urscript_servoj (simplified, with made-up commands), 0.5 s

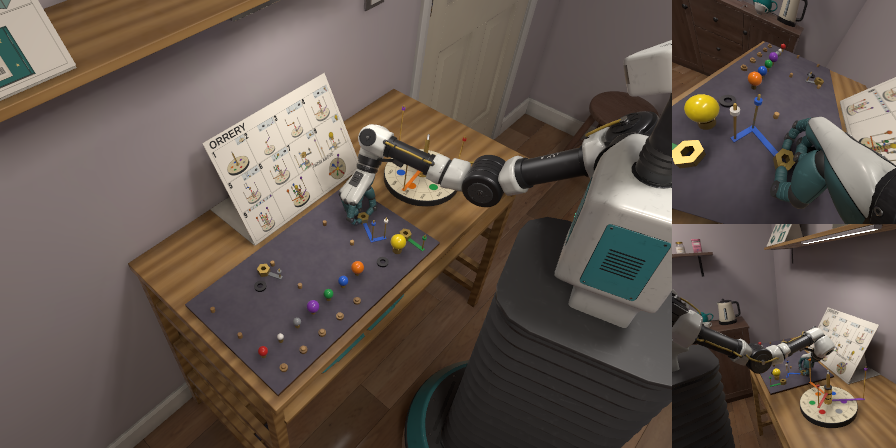R joints 46 1 53 41 -96 -59, 552 -118 813, -27 10 -96, 35 94 0, 12, tips 17 27 106, 21 65 108, 6 44 69, -10 40 62, -21 39 55. Torso joints 353. Base. Camera 152 788 1902, 31 -59 -75, -88 -47 0
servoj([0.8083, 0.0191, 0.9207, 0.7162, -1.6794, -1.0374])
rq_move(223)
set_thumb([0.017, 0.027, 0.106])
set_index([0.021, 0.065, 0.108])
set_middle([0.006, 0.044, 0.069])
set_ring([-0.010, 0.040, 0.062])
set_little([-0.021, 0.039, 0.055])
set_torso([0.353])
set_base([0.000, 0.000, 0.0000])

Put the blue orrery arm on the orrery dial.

servoj([0.8033, 0.0201, 0.9919, 0.7233, -1.7293, -0.9940])
rq_move(255)
set_thumb([0.019, 0.047, 0.097])
set_index([0.021, 0.045, 0.096])
set_middle([0.006, 0.044, 0.066])
set_ring([-0.010, 0.041, 0.057])
set_little([-0.021, 0.040, 0.052])
set_base([0.000, 0.000, -0.0004])
